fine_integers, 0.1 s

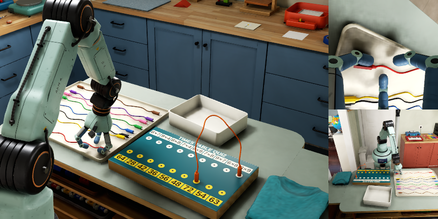R 395 203 815, -12 22 -97, 7 97 21, 38, tips 0 -27 133, 23 14 133, -23 14 133. Base. Camera -496 -724 1669, 71 50 -49, 57 -82 -2
39534,20293,81498,-906,-29895,-3301,3779,0,-2674,13288,2327,1363,13276,-2321,1374,13253,0,0,0

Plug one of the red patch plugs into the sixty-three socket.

40552,20215,81598,-914,-29904,-3307,3787,0,-2676,13290,2322,1314,13306,-2388,1362,13247,7,-9,-1
